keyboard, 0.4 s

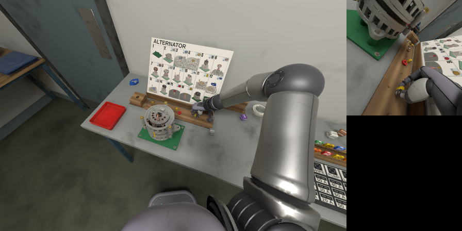R 127 591 422, 0 100 0, -82 0 58, 1, tips 12 30 105, 13 49 106, 5 37 56, -9 35 50. Base. Head -6 54. Camera 613, 0 81 58, 100 0 0

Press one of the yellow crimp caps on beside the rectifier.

> a11 r26 s6 x1
